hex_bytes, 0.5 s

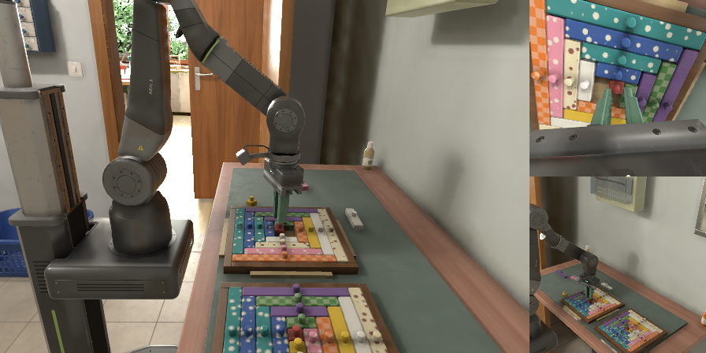R 47 358 688, 0 100 0, -33 0 94, 16. Base. Camera 427, 1 36 93, 100 -4 0

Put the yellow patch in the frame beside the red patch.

849BBC6A08097FD579CCF800800800
